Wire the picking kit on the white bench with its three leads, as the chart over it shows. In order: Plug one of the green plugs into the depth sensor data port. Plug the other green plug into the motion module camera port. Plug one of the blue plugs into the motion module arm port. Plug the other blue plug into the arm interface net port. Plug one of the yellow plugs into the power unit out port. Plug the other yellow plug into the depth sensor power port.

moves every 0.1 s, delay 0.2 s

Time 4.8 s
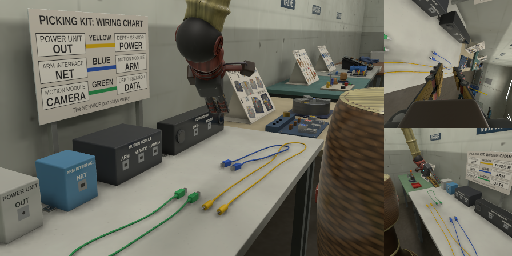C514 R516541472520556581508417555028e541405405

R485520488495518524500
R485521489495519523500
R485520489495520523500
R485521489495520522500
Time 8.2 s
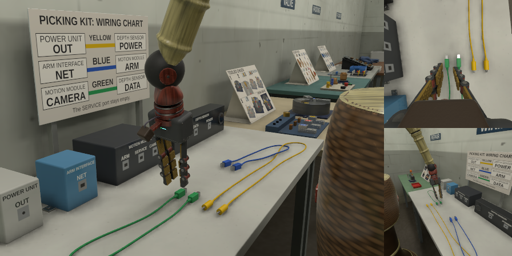C514 R491586458507596529583510445028e533428417

R501513505
R502511502
R502506501500500501500
hold
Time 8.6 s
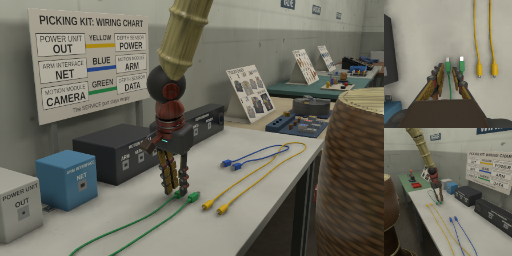C514 R491592460506595529583511446023e531432419

hold
R501498500500500500477
hold
hold
hold
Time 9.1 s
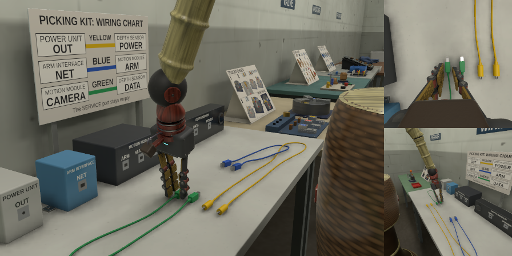C514 R491593460506595529583512446023e531434419

hold
hold
hold
hold
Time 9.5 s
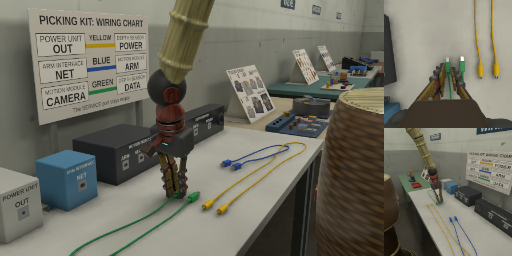C514 R491593460506595529583512446014e531434419

R502497500
R502491500
R502485500
R501486501
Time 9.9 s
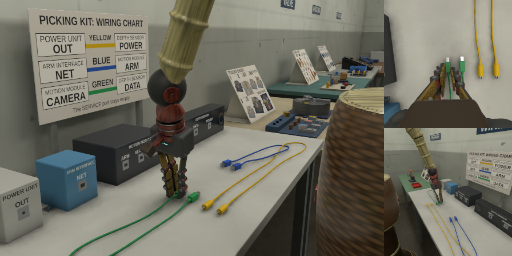C514 R491593460506595529583512446013e532433419

hold
hold
hold
hold
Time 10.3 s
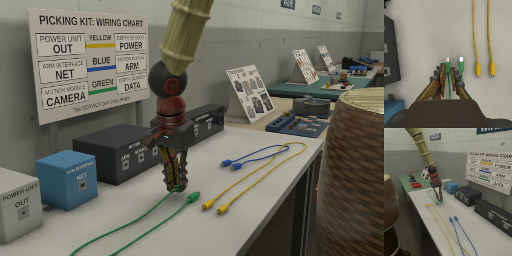C514 R492589460506595529583512446013e532431419

R504493507502496499500
R507487517504492497500
R510483529508485493500
R514484539511480489500
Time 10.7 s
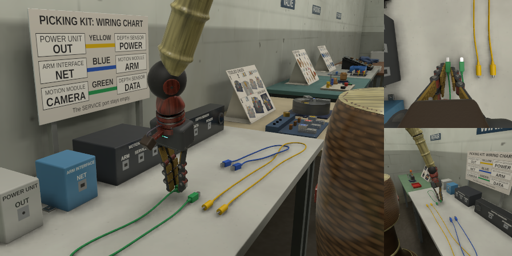C514 R492588462506595531585511449013e534430419

R516486546513477486500
R518488548513477485500
R518490550513478484500
R519492552513478483500
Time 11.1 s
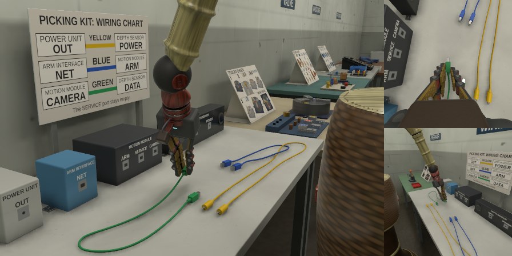C514 R496583475509590543596505471013e536430421

R519494553513479482500
R519495553513480481500
R518496553512481479500
R518497553512481478500
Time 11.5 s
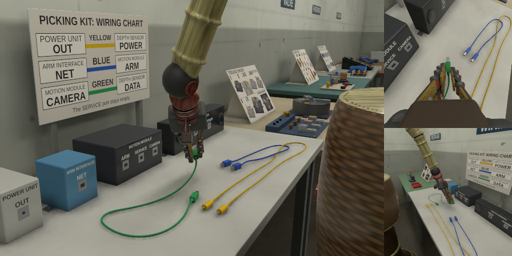C514 R503580496512578561599484500013e538435426

R517499553512482478500
R517500552512483477500
R516501551511485476500e494533528
R515501550511486476500
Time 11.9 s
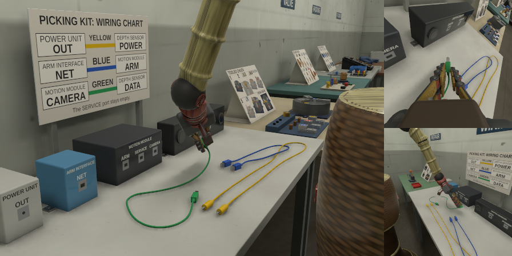C514 R510580520516561577585451521013e539446436

R513503549511487475500
R512504547511488474500
R509505544511489473500
R506506541511490473500
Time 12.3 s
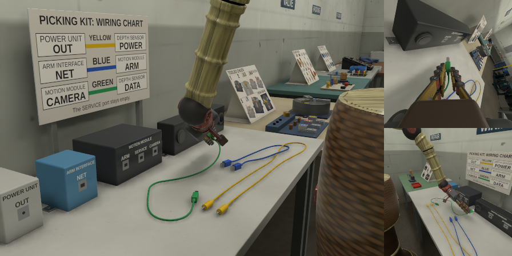C514 R515581538519546587562426526013e538456445

R502507536510491473500
R499509531509493474500
R496508520508495479500
R495506510506497486500
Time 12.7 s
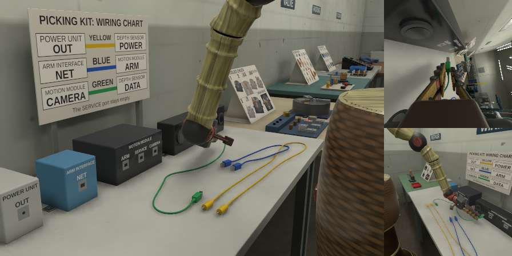C514 R517584556520526594527406520013e538473453

R496501503503498493500
hold
hold
hold
